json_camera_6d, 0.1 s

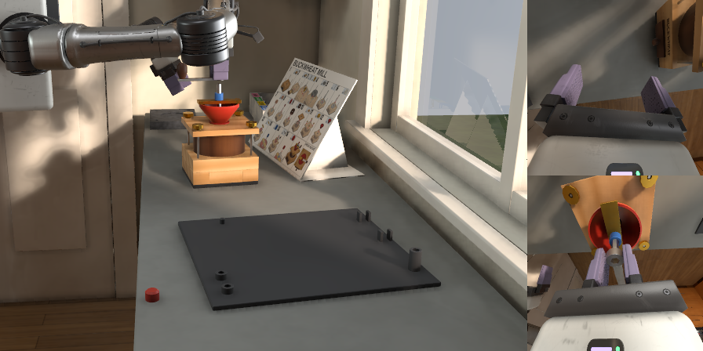R -114 -259 1787, -2 95 30, 28 29 -91, 25. L -242 -260 2036, 48 85 21, -10 29 -95, 94. Base. Camera 563, 2 -95 -30
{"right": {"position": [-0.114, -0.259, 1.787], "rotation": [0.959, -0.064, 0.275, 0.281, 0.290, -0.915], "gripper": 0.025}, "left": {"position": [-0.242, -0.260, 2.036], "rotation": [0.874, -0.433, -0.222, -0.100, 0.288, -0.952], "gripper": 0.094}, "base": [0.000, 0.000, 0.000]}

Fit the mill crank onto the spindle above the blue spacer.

{"right": {"position": [-0.114, -0.258, 1.787], "rotation": [0.959, -0.060, 0.276, 0.281, 0.292, -0.914], "gripper": 0.000}, "left": {"position": [-0.242, -0.260, 2.036], "rotation": [0.874, -0.433, -0.222, -0.100, 0.288, -0.952], "gripper": 0.094}, "base": [0.000, 0.000, 0.000]}
